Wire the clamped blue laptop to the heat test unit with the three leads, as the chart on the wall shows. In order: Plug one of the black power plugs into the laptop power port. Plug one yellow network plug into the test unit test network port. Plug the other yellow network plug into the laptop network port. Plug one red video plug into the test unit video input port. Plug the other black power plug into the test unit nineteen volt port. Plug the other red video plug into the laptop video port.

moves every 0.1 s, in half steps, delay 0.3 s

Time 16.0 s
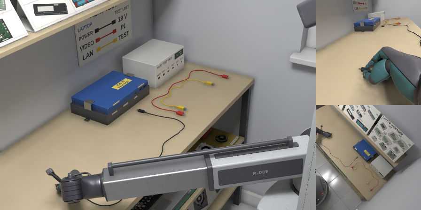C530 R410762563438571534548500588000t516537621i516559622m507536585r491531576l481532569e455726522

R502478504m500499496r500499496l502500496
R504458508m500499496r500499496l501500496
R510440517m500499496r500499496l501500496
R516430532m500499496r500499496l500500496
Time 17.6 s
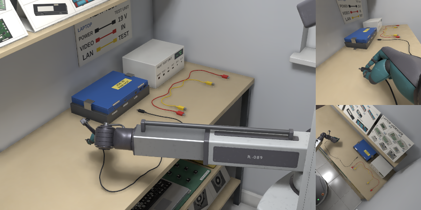C530 R435742606439571535550501587000t516538621i516560622m507532570r492529565l483531557e478709557

R554500592500502500500t502515494i503484495
R554500592
R554500592501504498500
R553502593
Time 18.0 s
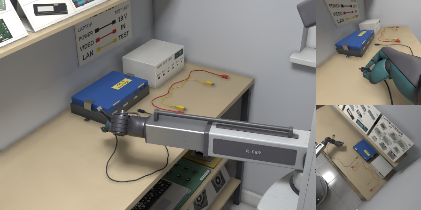C530 R447743626439571536551501586000t516537621i516559622m507533570r492529565l483531557e488709573

R546508593502502501500
R537514592
R526518583500502500500t503519491i503480493
R516520566t503522489i503477491
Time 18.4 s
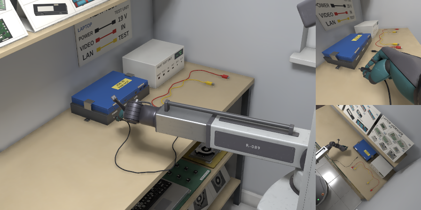C530 R458743646440571537553500585000t516538621i517559622m507533570r492529565l483531557e498709590

R509518549500502500500t503521490i500478491r500500498
R505514534t505516493i497482493
R503506517t506513495i500486496
R502500507i501487496
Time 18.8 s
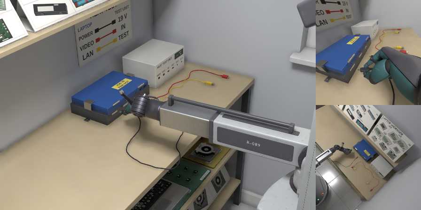C530 R463747662440571537553500585000t514538620i520559622m507533570r492529565l483531557e502712605

Rt502513494
hold
hold
hold
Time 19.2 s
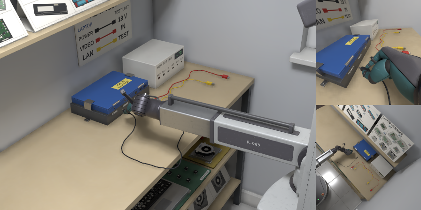C530 R464748666440571538554500584000t519537621i516558622m507533570r492529564l483531556e502714608

R500500500
hold
Rt500515494
hold
hold
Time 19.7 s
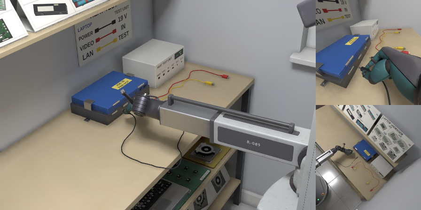C530 R464748665440571538554500584000t519536621i516558621m507533570r492529564l483531556e502714608

R490502510500494500500
R479502519500490500500
R473500523500488500500
R475498521500488500500
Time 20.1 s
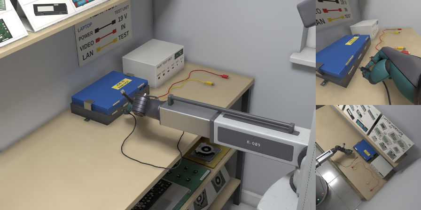C530 R464748665440571538554500584000t518537621i516558621m507533570r492529564l483531556e502714608

R480500517500492500500
R484500515
R486500512
R490500507
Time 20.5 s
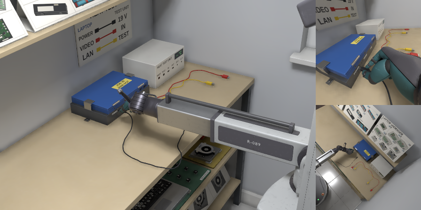C530 R458748669437571533546500589000t518536621i516558621m507533570r492529564l483531556e500714613

R495500504t499515494
Rt499517493i502486496
Rt500520491i503482494
R499500502t502524489i504478492
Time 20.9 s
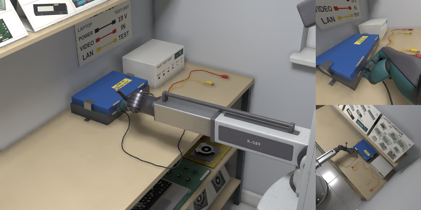C530 R455749671437571532546500589000t518537621i516558621m507533570r492529564l483531556e497714615

R498500503t503528485i505473488
R491500506t503532482i506470486
R485502507t503533481i506468485
R485504507i507468484
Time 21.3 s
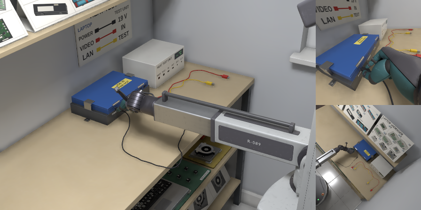C530 R455748672437571532546500589000t517537621i516558621m507533570r492529564l483531556e497714616

R486504505503498500500
R486504502513498492500
R486504499525500483500t507530482i507466483
R487506498531500481500
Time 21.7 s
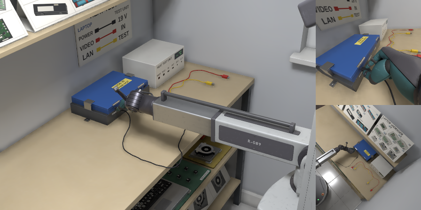C530 R454748672437571532546500589000t515538621i516558622m507533570r492529564l483531556e496714616

R487506498534498480500
R486506499534498480500
R486506499529500481500
R489506502505500496500
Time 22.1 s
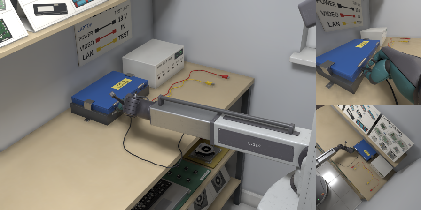C530 R454748672444571543545482587000t515539620i516559622m507533570r492529564l483531556e493718612

R490504507482498511500
R493504510470498520500t506529484
R493504510466498522500
R493504510466498522500
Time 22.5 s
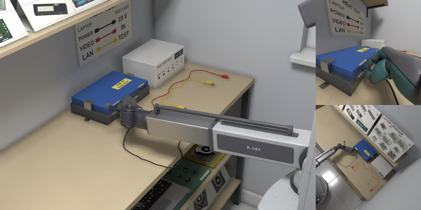C530 R454748672452568555542463583000t515539620i516560622m507533570r492529564l483531556e490724609

R491504509469498519500
R490504507479498512500
hold
hold
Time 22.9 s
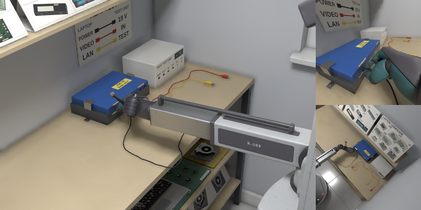C530 R454748672441571539546490588000t514539620i516560622m507533570r492529564l483531556e494717614

R492504501
R499502502500500500500t505523488i505473489r500500499
Rt502508497i502491498
R496504499499498502500t499500500i500501500r499500500l499500500
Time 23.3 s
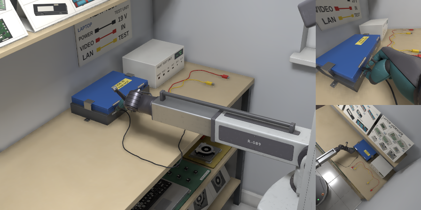C530 R453748673437571533546500589000t515539620i516559622m507533570r492529564l483531556e495714617

R498504499r499500500l499500500
R503500500t500500499r500500499l501500500
R512488494t500499499i499500500r501500500l501500500
R522476487t500498499i500502500
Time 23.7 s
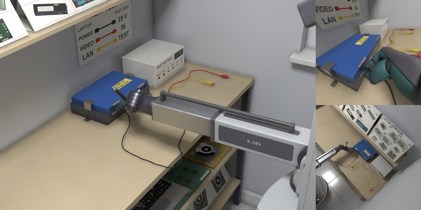C530 R453749672437570532546500589000t515537621i516561622m507533570r492529565l482531556e495714616

R539466477t500492501i499507501m500500504r500500503l500500502
R556462467t500489502i499510501m500501505r500499505l500500508
R571464458t500489502m500502511r499502509l500500506
R579472453m500501506r499502507l500501508
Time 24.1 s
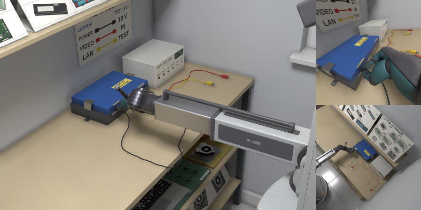C530 R456745670436570532545501589000t515535620i516563622m507533570r492529565l483531556e498712615

R581482450m500500507r499501504
R585486448m500501506r500501503l500500503
R585486448r500501503l500501502
R581488450l500501502
